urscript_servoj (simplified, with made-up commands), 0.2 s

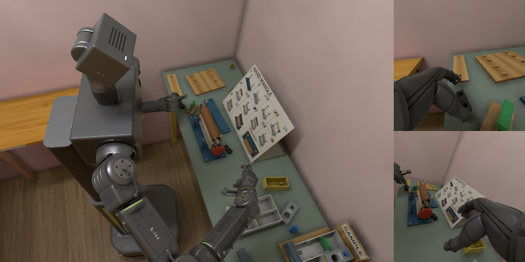R joints 52 56 -71 101 111 -36 -33, 483 -120 1093, -10 42 -90, 56 77 30, 67, tips 13 0 105, 20 79 106, 5 79 106, -8 34 55, -18 33 50. L joints -29 8 13 108 -36 -69 132, 282 449 896, 50 25 -83, 45 -89 0, 74, tips 13 4 105, 20 -83 106, 5 -83 106, -8 -34 55, -18 -33 50. Torso joints 928. Base. Camera 242 -515 2050, 8 54 -83, 99 -10 3
right: servoj([0.9092, 0.9830, -1.2370, 1.7685, 1.9417, -0.6279, -0.5726])
right: rq_move(44)
right: set_thumb([0.013, 0.000, 0.105])
right: set_index([0.020, 0.079, 0.106])
right: set_middle([0.005, 0.079, 0.106])
right: set_ring([-0.008, 0.034, 0.055])
right: set_little([-0.018, 0.033, 0.050])
left: servoj([-0.5052, 0.1423, 0.2231, 1.8835, -0.6207, -1.2098, 2.3076])
left: rq_move(20)
left: set_thumb([0.013, 0.004, 0.105])
left: set_index([0.020, -0.083, 0.106])
left: set_middle([0.005, -0.083, 0.106])
left: set_ring([-0.008, -0.034, 0.055])
left: set_little([-0.018, -0.033, 0.050])
set_torso([0.928])
set_base([0.000, 0.000, 0.0000])

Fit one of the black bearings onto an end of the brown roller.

right: rq_move(43)
right: set_little([-0.018, 0.033, 0.049])
left: servoj([-0.4991, 0.1407, 0.2204, 1.8584, -0.6288, -1.1945, 2.3202])
left: rq_move(33)
left: set_thumb([0.013, 0.000, 0.105])
left: set_index([0.020, -0.079, 0.106])
left: set_middle([0.005, -0.079, 0.106])
left: set_little([-0.018, -0.032, 0.050])
set_base([0.000, 0.000, -0.0001])
